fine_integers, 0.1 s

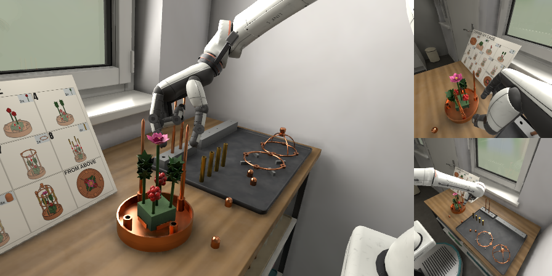R 581 -31 159, -34 37 -86, 81 58 -8, 31, tips 22 28 176, 21 99 178, 9 63 98, -14 57 88, -31 56 80. Base. Camera 228 486 412, 44 -82 -36, -86 -50 11
58144,-3136,15937,-12272,-23305,-2303,3139,2154,2848,17648,2136,9946,17791,922,6287,9777,-1392,5739,8791,-3109,5632,8007,0,0,0

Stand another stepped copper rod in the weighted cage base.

61400,-6445,18032,-12355,-23431,-2260,3039,2105,3034,17651,2110,10069,17791,921,6300,10028,-1393,5744,9080,-3005,5631,8198,4,-15,1
